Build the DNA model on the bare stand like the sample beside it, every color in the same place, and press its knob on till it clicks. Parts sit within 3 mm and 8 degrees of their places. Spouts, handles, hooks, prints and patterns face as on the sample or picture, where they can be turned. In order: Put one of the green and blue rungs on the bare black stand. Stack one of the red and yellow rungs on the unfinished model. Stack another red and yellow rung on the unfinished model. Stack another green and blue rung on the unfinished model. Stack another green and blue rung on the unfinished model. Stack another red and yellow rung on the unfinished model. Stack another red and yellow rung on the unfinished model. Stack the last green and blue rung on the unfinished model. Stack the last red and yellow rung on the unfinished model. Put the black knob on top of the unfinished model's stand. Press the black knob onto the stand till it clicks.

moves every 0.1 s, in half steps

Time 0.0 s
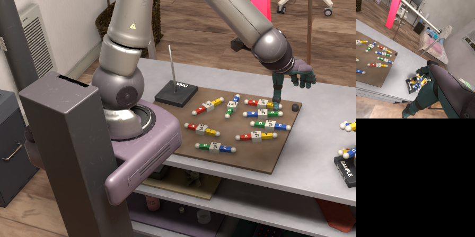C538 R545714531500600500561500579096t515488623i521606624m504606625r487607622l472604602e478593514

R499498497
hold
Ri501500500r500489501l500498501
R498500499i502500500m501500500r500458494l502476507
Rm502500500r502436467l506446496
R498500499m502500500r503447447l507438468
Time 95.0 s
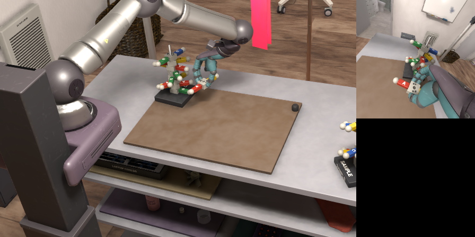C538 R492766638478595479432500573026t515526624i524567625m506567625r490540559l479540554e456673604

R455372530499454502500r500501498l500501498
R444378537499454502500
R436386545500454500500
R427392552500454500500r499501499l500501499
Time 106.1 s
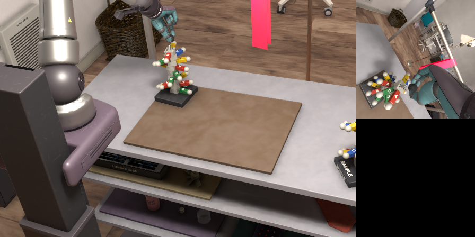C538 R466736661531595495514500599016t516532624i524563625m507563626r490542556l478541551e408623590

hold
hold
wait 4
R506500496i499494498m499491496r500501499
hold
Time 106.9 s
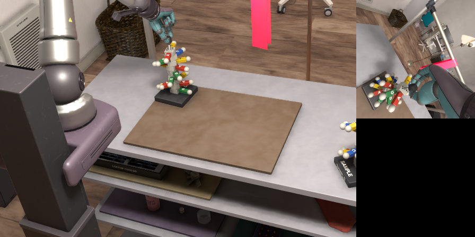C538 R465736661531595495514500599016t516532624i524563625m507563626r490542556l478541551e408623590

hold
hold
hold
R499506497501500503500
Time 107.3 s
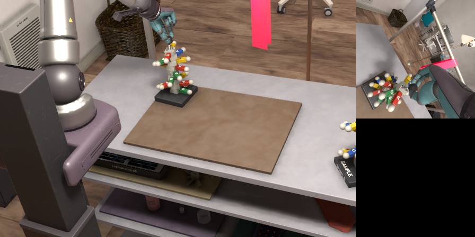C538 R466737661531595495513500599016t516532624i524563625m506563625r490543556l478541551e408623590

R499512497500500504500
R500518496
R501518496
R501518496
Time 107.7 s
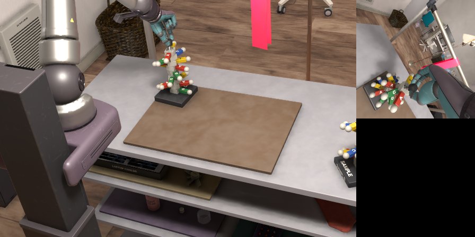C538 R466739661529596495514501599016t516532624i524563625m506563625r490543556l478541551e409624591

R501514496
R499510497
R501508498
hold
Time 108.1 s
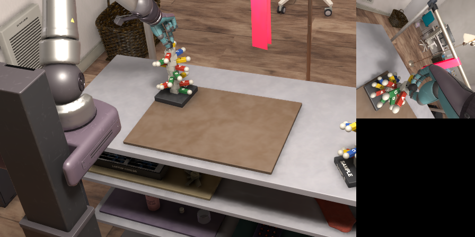C538 R466741661529596495514501599016t516532625i524563625m506563625r490543556l478541551e410625593

hold
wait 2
R501498498t500507498i500497499m500496498
R501496496501500503500t500501500i500500501m500499500
R501494496501500509500t500498500i500502500m500502500
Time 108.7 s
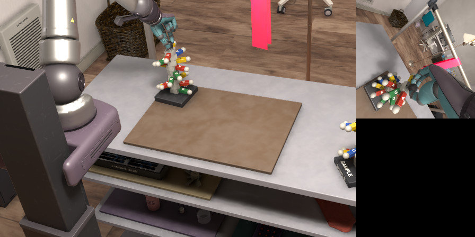C538 R466741661529596495513501599017t515531625i524563625m506563625r490543556l478541551e410625593

R503492497503500516500t500496500i500504500m500504500
R505482498505500521500t500491500i500509500m500508500r500499502l500499502
R505472498505500526500i500507500r500498506l500499504
R508468507505500526500t500495500i500504500r500499505l500499503
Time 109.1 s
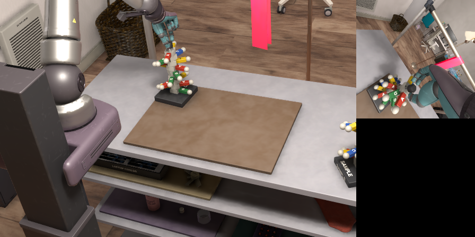C538 R466739661519598497513500599032t515523625i524571625m506570626r490541558l478541553e413624591

R508472518503500527500m500501500r500499503l501499505
R510486529504500525500r500500502l501499504
R513498535504500525500r500500502l501499504
R509506527t500501500r500500502l500500502
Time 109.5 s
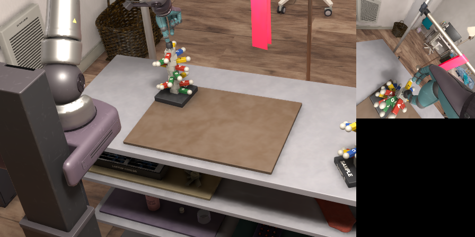C538 R466736666504600499513500599034t515522625i524571625m506571626r490541562l479539558e415626593

R507510515r500500502
R502516505r500500502l500500501
R500520500r500500502
R500526500r500500502
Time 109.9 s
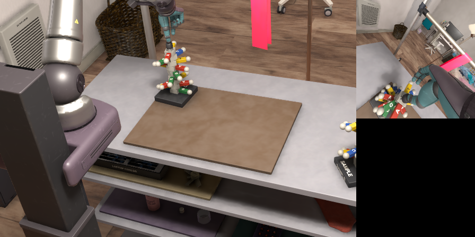C538 R467738668500600500513500599035t516521625i524571625m506571626r490541565l478539559e417629596

R499530502t499502499
R499532502500500500500e519512507
R500534500t499504500e519512505
R500534500502500501500
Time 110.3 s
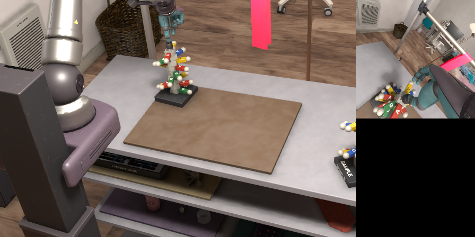C538 R467738668500600499514501599037t515520624i524571625m506571626r490541566l478539560e417629596

R500532500t499505501
hold
Rt499505501
Rt499506500
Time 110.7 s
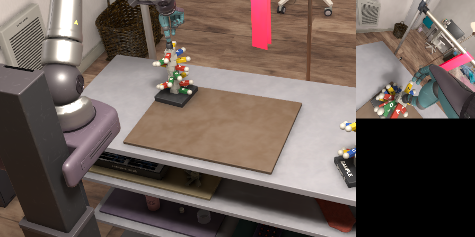C538 R467738668499600498514502599036t515521624i524571625m506571626r490541566l478539560e417630597

hold
R500522500t499506500
R499504497t499506500
R498492489t499506500
R496486477t499506500
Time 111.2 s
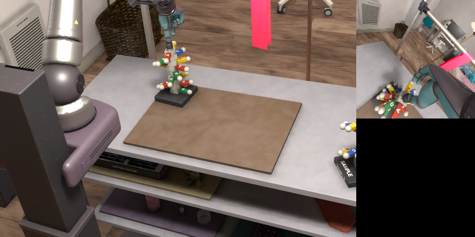C538 R467738667499600498514502599034t514523624i524571625m506571626r490541566l478539560e417629596

R496486464t500505500
R495492457t501499500
R493506461t501496500
R496524475
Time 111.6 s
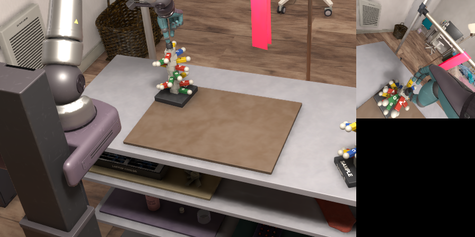C538 R466737662500600500514500599031t515525624i524571625m506571626r490541566l478539560e417625591

R500532487t500505500i500495500m500494500
R502530494t500505500
R499520497i500495500m500494500
Rt500504500i500495500m500494500
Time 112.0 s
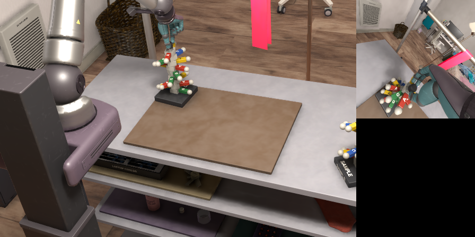C538 R466741661500600500514500599022t515529624i524567625m506566626r490541566l478539560e419627593

Rt500504500i500495500m500494500
Ri500495500m500494500
Rt500499500i500495500m500500499
Rt500504499i499499499m500497498
Rt501509497i499497498m500495497r500500498l501500498
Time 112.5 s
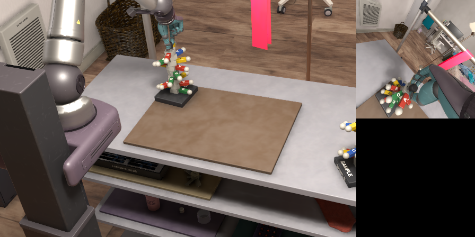C538 R466742661500600500514500599018t515529625i524562626m506563626r490541566l478539560e420627593

R501498496t501512497m500493498r500500497
R501496496t501508498m500494498l501500497
Rr500500497
Rr500500497l501500497
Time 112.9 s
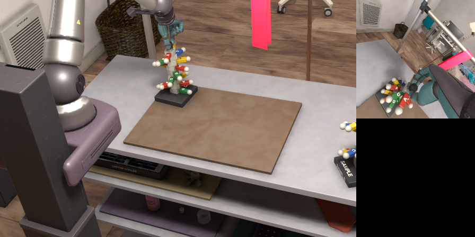C538 R466742661500600500514500599017t515531624i524563625m506563626r490540563l479539557e420627593

Rt500509498
Rt500510497i499495499m500493497r500500497l500500498
Rt501511497l500500498
R501496498r500501497l500500498
Rt500505499i500497500m500496499r500500499l500500499
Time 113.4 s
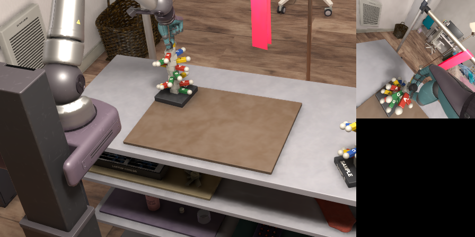C538 R466742661500600500514500599017t515531624i524563625m507563626r490541558l479539553e420627593

R501498498t499500500i500500499m499500500r500500501l500500501
Rt500498500i500502500m500502500
Rt500496500i500505500m500504500
R499494497t500490499i500511500m500512499r500500502l501500502
R499486497t500490500i500509500m500510499r500500503l500500503
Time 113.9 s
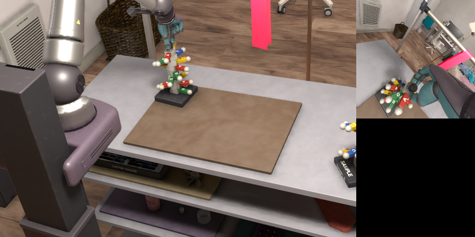C538 R466742661500600500514500599026t515526624i524568625m507568626r490540560l479539555e420627593

R499468497t500493500r500500504l500500504
R501444496r500500504
R496422488r500500502
R489410472m500499500r500500502l500500501
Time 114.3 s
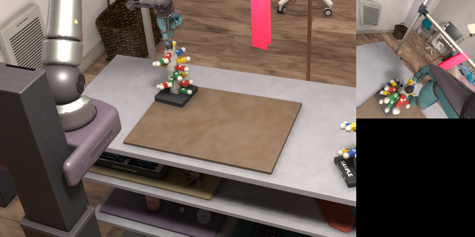C538 R466734661500600500514500599040t515519624i524574625m506575625r490540565l478539558e416624590

R478414456
R472426438
R472448443
R482470461
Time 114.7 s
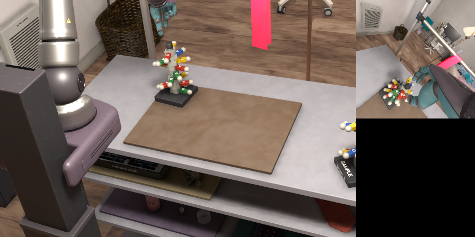C538 R462722653500600500514500599039t515519624i524574625m506574625r490540566l478539559e410615579

R492488480l501500501
hold
hold
hold
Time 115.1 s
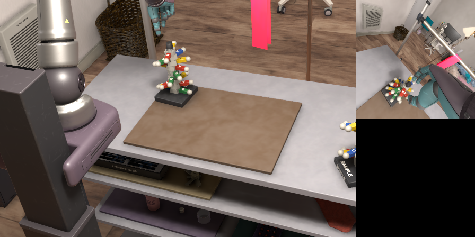C538 R461720651500600500514500599039t515519624i524574625m506574625r490540566l479539560e409614576

hold
hold
hold
hold
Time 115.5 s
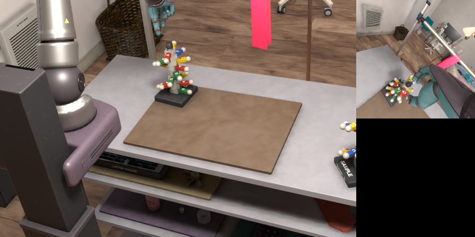C538 R461720651500600500514500599039t515519624i524574625m506574625r490540566l479539560e409614576

hold
hold
hold
hold
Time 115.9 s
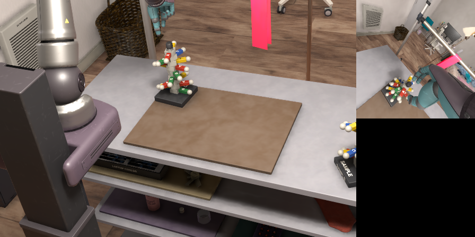C538 R461720651500600500514500599039t515519624i524574625m506574625r490540566l479539560e409614576

done
